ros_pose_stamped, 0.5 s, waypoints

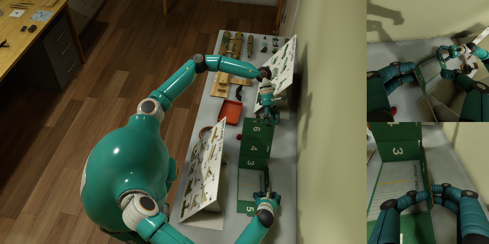R 585 -29 36, 26 77 -58, 96 -27 8, 0, tips 0 -6 128, 12 9 130, -12 9 130. L 614 209 225, 18 -72 -67, -52 -65 56, 45, tips 0 31 129, 12 -31 131, -12 -31 131. Base. Camera 243 -774 1393, -2 65 -76, 100 1 -2
right_pose: {position: {x: 0.5848, y: -0.0285, z: 0.0357}, orientation: {x: -0.696, y: -0.552, z: -0.385, w: 0.250}}
right_gripper: {position: 0.0000}
right_thumb: {thumb_x: 0.0000, thumb_y: -0.0058, thumb_z: 0.1284}
right_index: {index_x: 0.0115, index_y: 0.0087, index_z: 0.1299}
right_middle: {middle_x: -0.0115, middle_y: 0.0088, middle_z: 0.1305}
left_pose: {position: {x: 0.6141, y: 0.2095, z: 0.2254}, orientation: {x: 0.889, y: -0.213, z: 0.190, w: 0.358}}
left_gripper: {position: 0.0450}
left_thumb: {thumb_x: 0.0000, thumb_y: 0.0314, thumb_z: 0.1292}
left_index: {index_x: 0.0115, index_y: -0.0307, index_z: 0.1309}
left_middle: {middle_x: -0.0115, middle_y: -0.0305, middle_z: 0.1306}
base: {forward: 0.0000, left: 0.0000, turn_left: 0.000}

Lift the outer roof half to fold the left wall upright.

right_pose: {position: {x: 0.6413, y: 0.0688, z: 0.0344}, orientation: {x: -0.676, y: -0.532, z: -0.428, w: 0.276}}
right_thumb: {thumb_x: 0.0000, thumb_y: 0.0086, thumb_z: 0.1161}
right_index: {index_x: 0.0115, index_y: -0.0038, index_z: 0.1226}
right_middle: {middle_x: -0.0115, middle_y: -0.0030, middle_z: 0.1235}
left_pose: {position: {x: 0.6414, y: 0.2602, z: 0.2468}, orientation: {x: 0.888, y: -0.199, z: 0.178, w: 0.374}}
left_gripper: {position: 0.0442}
left_thumb: {thumb_x: 0.0000, thumb_y: 0.0315, thumb_z: 0.1292}
left_index: {index_x: 0.0115, index_y: -0.0306, index_z: 0.1308}
left_middle: {middle_x: -0.0115, middle_y: -0.0299, middle_z: 0.1305}
base: {forward: 0.0001, left: -0.0003, turn_left: 0.000}
